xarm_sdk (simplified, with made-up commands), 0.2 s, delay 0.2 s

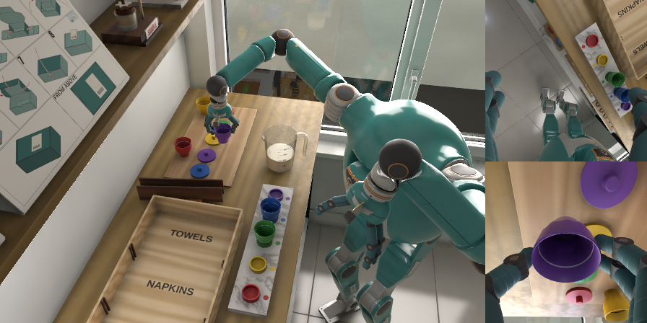R 347 -553 106, -12 -18 -98, 80 -60 1, 58, tips 0 -39 145, 12 36 146, -12 37 147. L 470 247 411, 21 -20 -96, 16 -96 23, 126, tips 0 75 145, 12 -74 147, -12 -74 147. Base. Camera 940 663 1170, -36 -65 -67, -86 51 -3
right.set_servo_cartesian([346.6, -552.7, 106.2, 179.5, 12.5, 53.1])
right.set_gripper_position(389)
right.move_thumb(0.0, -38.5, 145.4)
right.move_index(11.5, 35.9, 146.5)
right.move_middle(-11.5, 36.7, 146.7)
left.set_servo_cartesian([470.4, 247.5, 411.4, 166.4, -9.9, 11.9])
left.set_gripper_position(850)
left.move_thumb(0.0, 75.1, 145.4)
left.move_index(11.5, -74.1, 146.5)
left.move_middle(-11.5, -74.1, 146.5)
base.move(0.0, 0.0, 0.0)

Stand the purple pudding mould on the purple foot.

right.set_servo_cartesian([340.4, -453.9, 107.4, 180.0, 12.3, 53.1])
right.set_gripper_position(289)
right.move_thumb(0.0, -27.1, 143.8)
right.move_index(11.5, 27.2, 145.4)
right.move_middle(-11.5, 26.9, 145.6)
left.set_servo_cartesian([470.2, 247.2, 411.7, 166.3, -10.0, 11.9])
base.move(0.1, 0.2, 0.0)
